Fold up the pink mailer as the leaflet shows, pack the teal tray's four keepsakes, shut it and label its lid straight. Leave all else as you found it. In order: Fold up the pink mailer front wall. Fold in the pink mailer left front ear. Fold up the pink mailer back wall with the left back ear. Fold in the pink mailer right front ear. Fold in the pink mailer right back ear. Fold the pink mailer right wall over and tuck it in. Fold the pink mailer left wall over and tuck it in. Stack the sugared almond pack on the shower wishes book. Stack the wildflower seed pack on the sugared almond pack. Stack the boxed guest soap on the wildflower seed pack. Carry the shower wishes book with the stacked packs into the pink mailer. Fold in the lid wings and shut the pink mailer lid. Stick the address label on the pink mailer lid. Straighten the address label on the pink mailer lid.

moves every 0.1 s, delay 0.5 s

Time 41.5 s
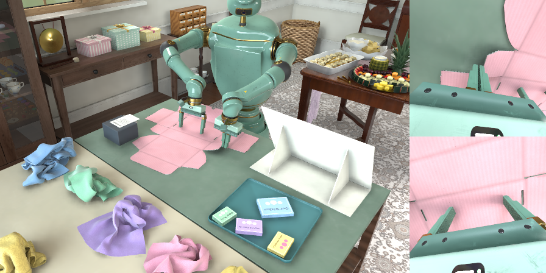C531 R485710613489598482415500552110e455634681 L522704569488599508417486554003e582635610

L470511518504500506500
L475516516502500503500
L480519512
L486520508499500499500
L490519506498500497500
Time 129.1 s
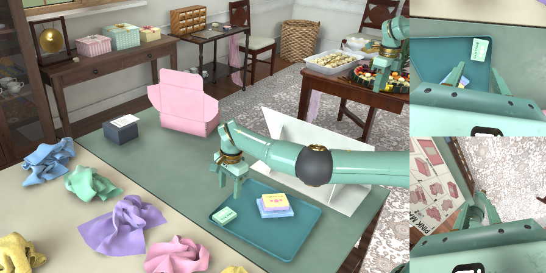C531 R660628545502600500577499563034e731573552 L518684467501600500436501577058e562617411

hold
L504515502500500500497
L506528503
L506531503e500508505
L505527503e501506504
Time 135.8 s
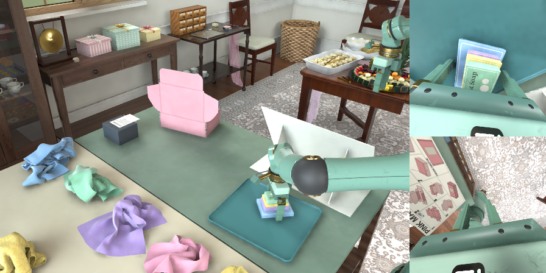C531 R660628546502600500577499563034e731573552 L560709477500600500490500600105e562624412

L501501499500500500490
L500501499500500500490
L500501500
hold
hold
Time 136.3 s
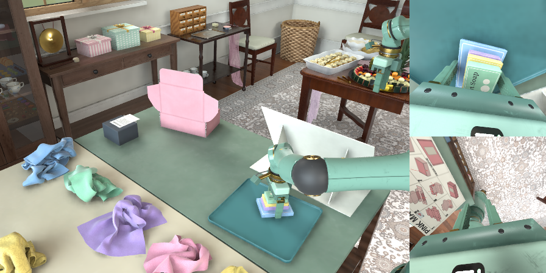C531 R660628546502600500577499563034e731573552 L560709477500600500490500600084e562625412

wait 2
L500488500
L500474500500501500500
L501463500500505500500
L503458500500510500500
L503452500500513500500
L503448500500515500500
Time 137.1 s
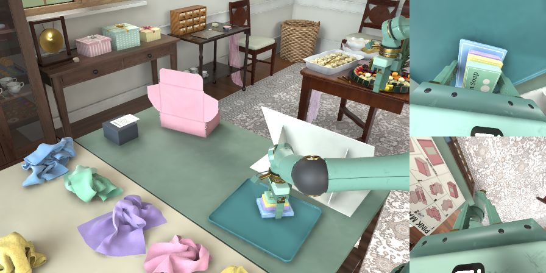C531 R660628546502600500577499563034e731573552 L560709477500600500490500600084e562625412

L503446499499517500500
L503445500499517500500
L503445500499517500500
L503446500500517500500
L504446500500517500500
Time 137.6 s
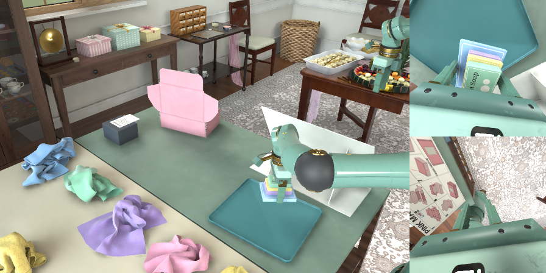C531 R660628546502600500577499563034e731573552 L561689477500600501503499600084e562617407

L504447501499517500500
L507452504499515500500
L511458507500513500500
L517467512500512500500
L522476516500510500500
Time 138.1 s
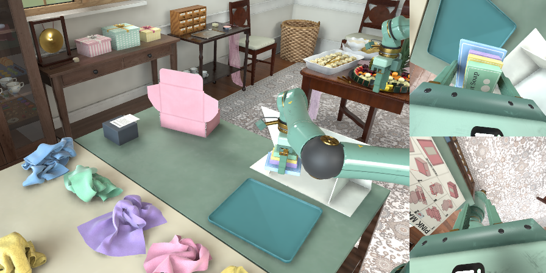C531 R660628546502600500577499563034e731573552 L562660477500600501533500594084e563606404

L528485522500508500500
L533491526500506500500
L535496528500505500500
L536498528500504500500
L536499528500504500500
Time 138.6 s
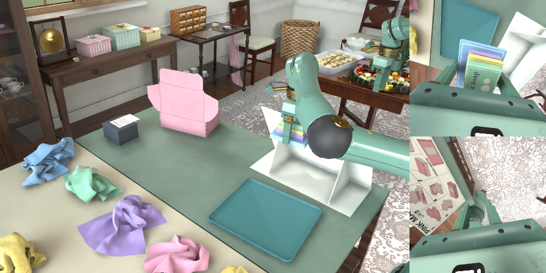C531 R660628545502600500577499563034e731573552 L567636480500600500557500582084e566595409

L536499529501504500500
L536498529501504500500
L535498528501504500500
L535498528501504499500
L535499528500504499500
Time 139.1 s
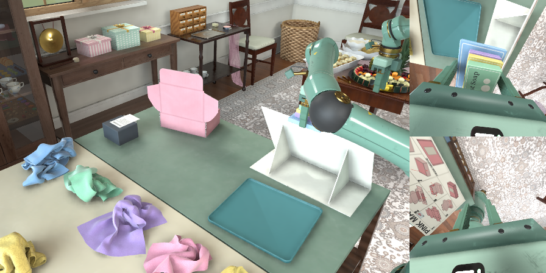C531 R660628546502600500577499563034e731573552 L584631494500600499566501575084e570587424

L536499528500504500500
L537499528501504500500
L536498528501504500500
L532499526501504500500
L520500517
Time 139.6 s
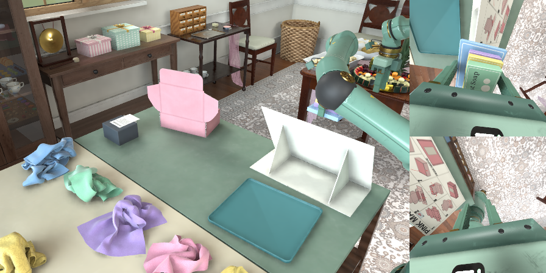C531 R660628546502600500577499563034e731573552 L603630510500600500571500570084e578583443

L507500506
hold
hold
hold
hold
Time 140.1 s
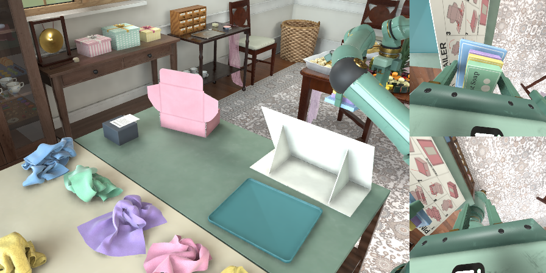C531 R660628546502600500577499563034e731573552 L622629525500600499577501564084e592581460

B500499501
B500496506
B499491512
B498486519
B498481526
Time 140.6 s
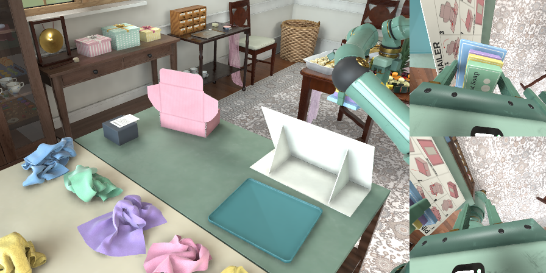C531 R660628545502600500577499563034e731573552 L624629526500600500577500564084e593581461

B498476532
B498472538
B498468544
B498463550
B498459554
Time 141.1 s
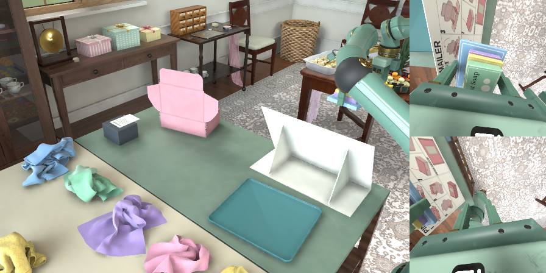C531 R659628546502600500575499566034e730573555 L623629526500600500575500567084e595581460

B497456559
B497452564
B498449568
B498447571
B498445573
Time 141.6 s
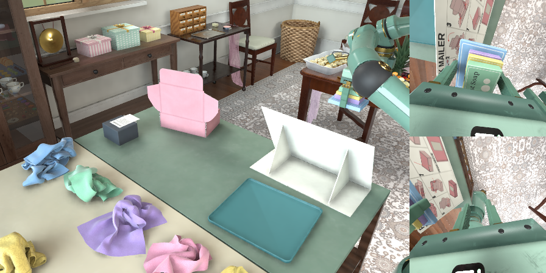C531 R655628548502600500564499577034e724573568 L623629523500600500564500577084e605581453

B498443577
B498442578
B497441578
B497441579
B498440580
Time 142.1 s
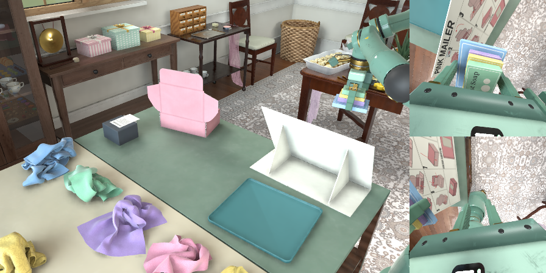C531 R649628551501600501544499590034e711573586 L624629519500600500544500590084e623581447

B498442578
B498442578
B498443576
B498445574
B498447571
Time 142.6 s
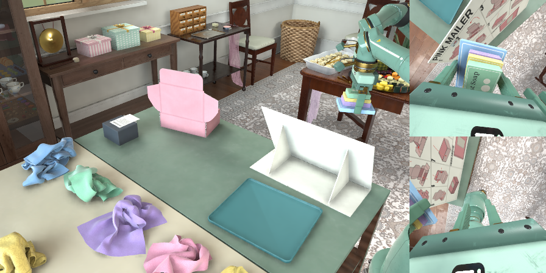C531 R640628552501600501516499599034e690573604 L626629514500600500515500599084e646581444

B498449568
B498452564
B497455560
B497459556
B498463550
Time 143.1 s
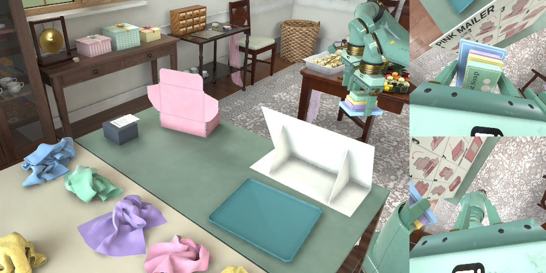C531 R632628550501600501487499599034e664573614 L629629510500600500486500599084e668581449

B498467544
B498471539
B498475533
B498480527
B499485520
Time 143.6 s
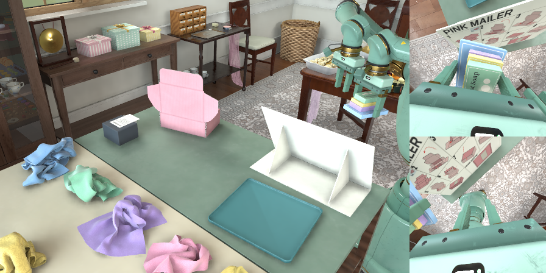C531 R626628548501600502466499594034e642573617 L632629507500600500465500594084e685581457

B499490514
B499495507
B500497502
B500497501
B500494502
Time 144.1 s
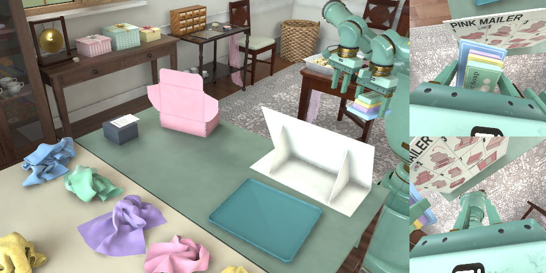C531 R622628545500600502452499587034e629573616 L635629506500600500451500587084e693581464

B500490503
B500487504
B500484505
B500480506
B500477507
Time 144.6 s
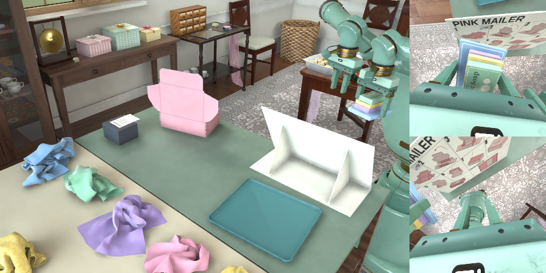C531 R622628544500600502449499586034e626573616 L635629506500600500449500586084e695581466

B500474508
B500471509
B499468510
B499465511
B500463512
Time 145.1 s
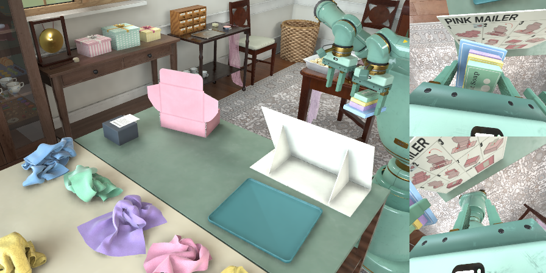C531 R619628548500600502448499585034e622573621 L633629510500600500447500585084e692581472

B500460513
B500457513
B500454514
B500452515
B500450516
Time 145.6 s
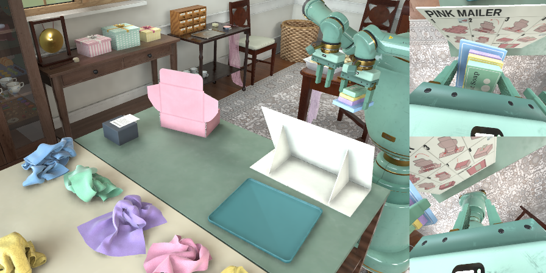C531 R611628559500600502445499583034e612573631 L626629521500600500444500583084e688581484

B500449516
B500446517
B500444518
B500443518
B500441518
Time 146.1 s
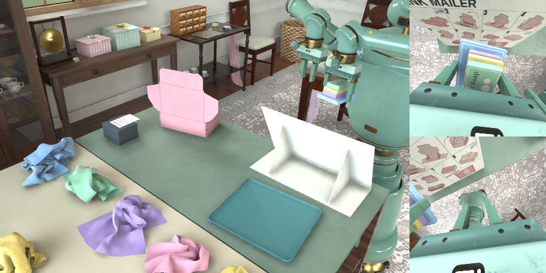C531 R599628573500600502440499580034e596573644 L616629536500600500440500580084e680581502

B500440519
B500438520
B500438519
B500437520
B500437520
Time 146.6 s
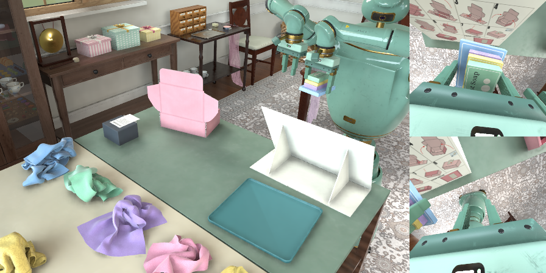C531 R585628587500600502436499577034e576573660 L605629551500600500435500576084e669581523

B500435520
B500435520
B500436520
B500435521
B500436521
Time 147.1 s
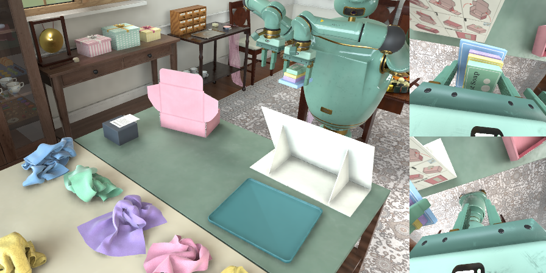C531 R567628604500600502431499572034e553573676 L589629569500600500430500572084e655581546

B500435520
B500436519
B501437520
B501438520
B500440519
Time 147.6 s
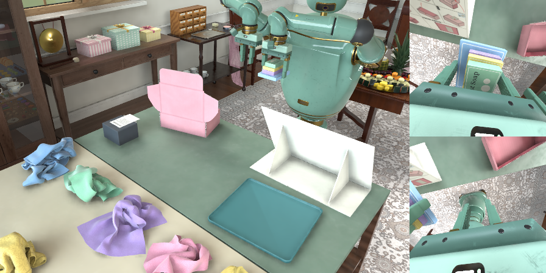C531 R544628622500600502425499566034e526573691 L569629589500600500424500565084e638581570

B500440519
B500442518
B500444517
B500445517
B500446517
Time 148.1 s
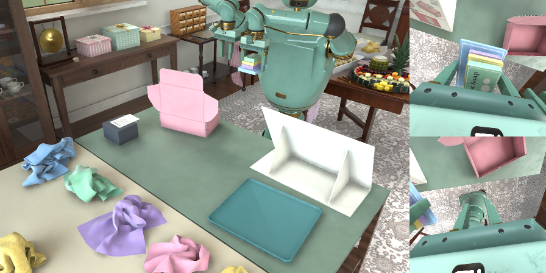C531 R522628636500600501420499560034e499573704 L549629605500600500420500560084e620581591

B500449516
B500450516
B500453515
B500455514
B499458513
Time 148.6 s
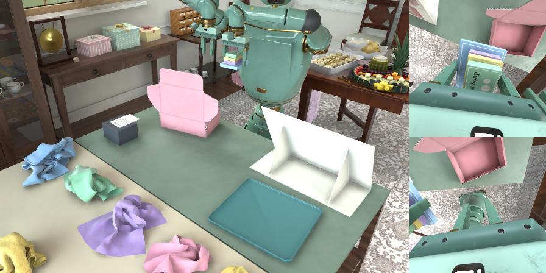C531 R502628647499600502416499554034e474573714 L531629619500600500416500554084e602581610

B499461512
B500464511
B500466511
B500469510
B500472509
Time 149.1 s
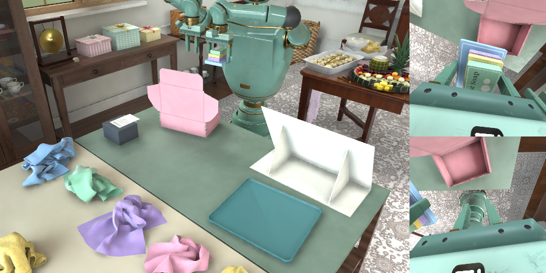C531 R485628655499600501413499550034e452573721 L516629628500600500413500549084e586581624

B500475508
B500479507
B500482506
B500484505
B500487504
